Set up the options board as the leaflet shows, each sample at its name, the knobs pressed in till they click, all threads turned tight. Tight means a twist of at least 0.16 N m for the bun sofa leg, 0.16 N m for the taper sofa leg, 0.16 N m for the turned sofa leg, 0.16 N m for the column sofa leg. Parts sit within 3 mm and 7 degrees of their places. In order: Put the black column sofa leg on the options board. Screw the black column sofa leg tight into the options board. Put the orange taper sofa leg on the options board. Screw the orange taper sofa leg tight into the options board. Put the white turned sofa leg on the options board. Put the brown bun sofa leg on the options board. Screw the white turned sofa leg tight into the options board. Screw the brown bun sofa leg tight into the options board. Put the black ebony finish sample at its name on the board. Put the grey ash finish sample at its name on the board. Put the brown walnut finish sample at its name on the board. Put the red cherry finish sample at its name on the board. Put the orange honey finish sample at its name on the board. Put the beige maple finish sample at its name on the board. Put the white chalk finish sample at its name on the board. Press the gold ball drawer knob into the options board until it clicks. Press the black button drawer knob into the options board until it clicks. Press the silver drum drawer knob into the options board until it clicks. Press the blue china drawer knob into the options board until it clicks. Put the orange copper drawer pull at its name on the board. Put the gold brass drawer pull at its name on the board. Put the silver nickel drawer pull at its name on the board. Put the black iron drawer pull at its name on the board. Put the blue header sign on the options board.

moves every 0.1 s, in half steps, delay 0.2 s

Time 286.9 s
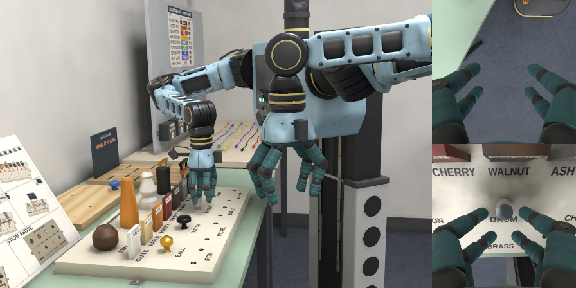C511 R488589542500600503520497598041t518471631i519529631m481525630r481475630e457526610 L527555431500600500592500540060t518538631i519462631m481462631r481538631e603495426

R453442498499490501500
R432436496500488500500m500502500r500498500
R411434495499482499500
R398438490499478499500r500499500
R386448489497476500500
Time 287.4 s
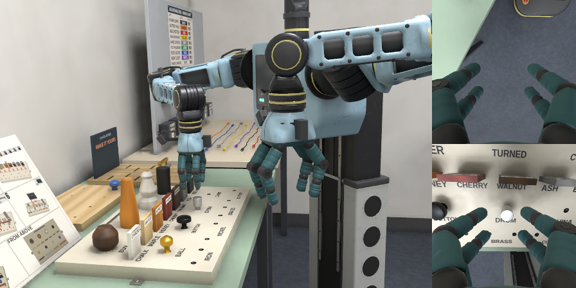C511 R475576541501600502511498599042t518471631i519529631m481529631r481471631e457519613 L527555431500600500592500540060t518538631i519462631m481462631r481538631e603495426

R380460486499474501500
R376476487499474501500
R373490487499474501500
R371502491497474503500e493492482
R373512496497476503500
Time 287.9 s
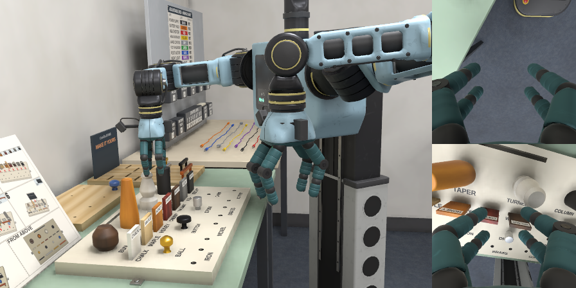C511 R451570538501600501493499600042t518471631i519529631m481529631r481471631e457515613 L527555431500600500592500540060t518538631i519462631m481462631r481538631e603495426

R376522501497478503500
R381528504497482503500
R395530507500488503500
R414528509500492503500
R440524508
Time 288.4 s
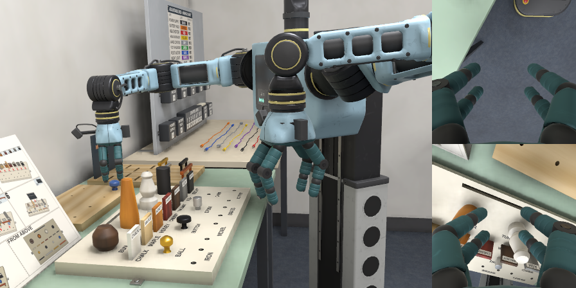C511 R424574537502600500478500598042t518471631i519529631m481529631r481471631e455516607 L527555431500600500592500540060t518538631i519462631m481462631r481538631e603495426

R463518508
hold
hold
R500502503
hold
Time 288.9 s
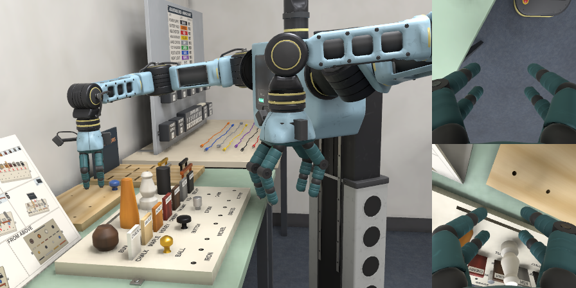C511 R416577538501600500477500597042t518471631i519529631m481529631r481471631e454517604 L527555431500600500592500540060t518538631i519462631m481462631r481538631e604495426

hold
R501500501 B499500499
B495497490
B488491473
B480485455
B473481443
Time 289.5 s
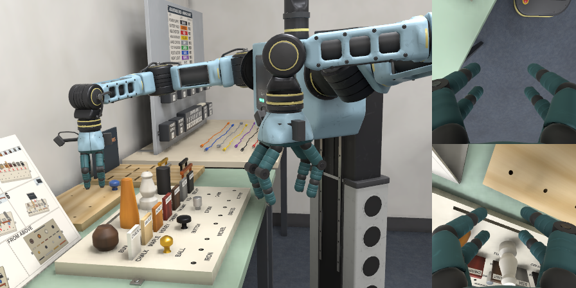C511 R417578548500600501482499598042t518471631i519529631m481529631r481471631e458517610 L523556435500600501594499535060t518538631i519462631m481462631r481538631e601495427

B471480439
B472481442
B477484451
B485489467
B494496485
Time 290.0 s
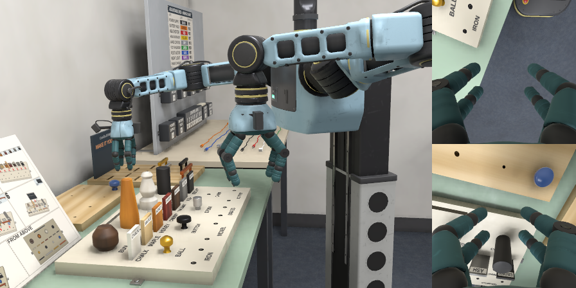C511 R430577590500600500501500600042t518471631i519529631m481529631r481471631e484517644 L513555459500600500599500517060t518538631i519462631m481462631r481538631e586495435

hold
hold
hold
hold
hold
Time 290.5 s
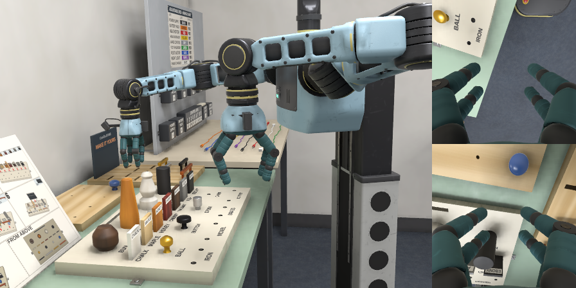C511 R432578594501600500503500600042t518471631i519529631m481529631r481471631e487517647 L511556461501600500599499514060t518538631i519462631m481462631r481538631e584495436

hold
hold
hold
R494502506500502500500
R486506511500504500500
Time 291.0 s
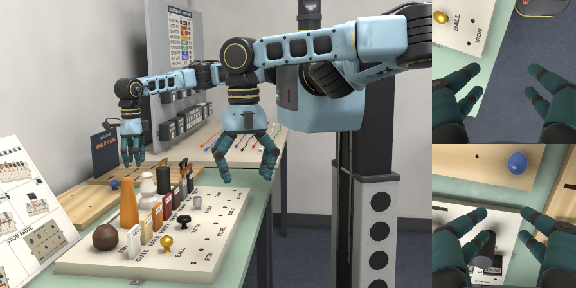C511 R432578594500600500503500600042t518471631i519529631m481529631r481471631e487517647 L512555461500600500599500514060t518538631i519462631m481462631r481538631e584495436

R466516519500508500500
R447526526500512500500
R439538529500516500500
R440544525500516503500
R457540516500512503500
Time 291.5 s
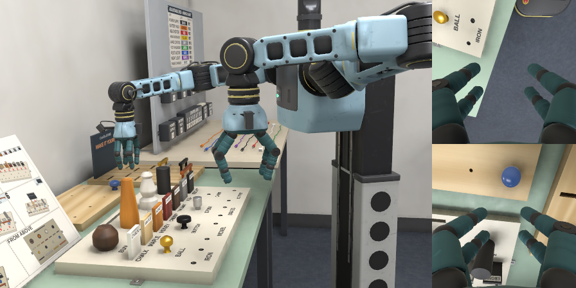C511 R423583598501600500511500599042t518471631i519529631m481529631r481471631e485519643 L512555461500600500599500514060t518538631i519462631m481462631r481538631e584495436

R476532510
R491518506
R499508504
hold
hold
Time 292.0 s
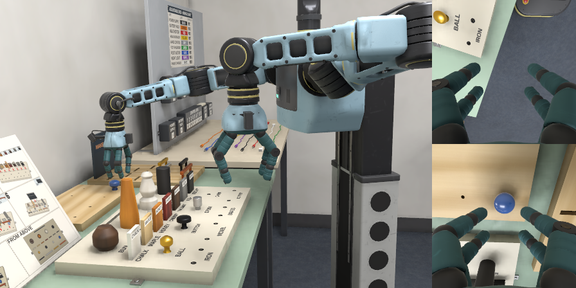C511 R418588600500600500515500599042t518471631i519529631m481529631r481471631e484521638 L512555461500600500599500514060t518538631i519462631m481462631r481538631e584495436

hold
R501510501
R501520501
R501532501
R501534501
R501530501
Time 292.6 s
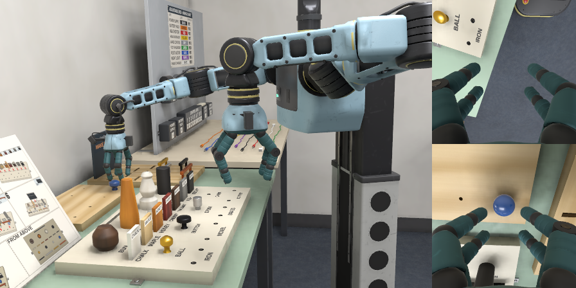C511 R418592600500600500515500599042t518471631i519529631m481529631r481471631e484523637 L512555461500600500599500514060t518538631i519462631m481462631r481538631e584495436

R501522501
hold
hold
hold
hold
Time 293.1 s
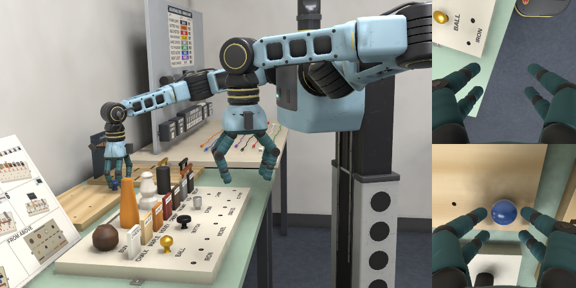C511 R418596600500600500515500599042t518471631i519529631m481529631r481471631e484525636 L512555461500600500599500514060t518538631i519462631m481462631r481538631e584495436

Rt501512500i500488500m500489500r500511500
Rt501507498i500490498m500491498r500509498
Rt500504500i500496500m500497500r500503500
Rm500496500r500504500
Rt500499500
hold
